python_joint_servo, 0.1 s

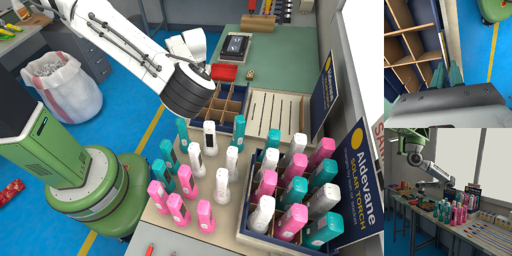R joints 44 68 -128 134 47 -81 32, 621 121 40, 0 0 -100, -93 36 0, 16. Torso joints 524. Base. Camera 614 -548 630, -5 63 -78, 99 -6 -11
arm.servo_j([0.767, 1.181, -2.241, 2.331, 0.823, -1.419, 0.561])
arm.gripper.move(0.016)
torso.move(0.524)
base.move(0.000, 0.000, 0.000)

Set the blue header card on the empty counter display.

arm.servo_j([0.770, 1.213, -2.192, 2.383, 0.873, -1.453, 0.572])
arm.gripper.move(0.022)
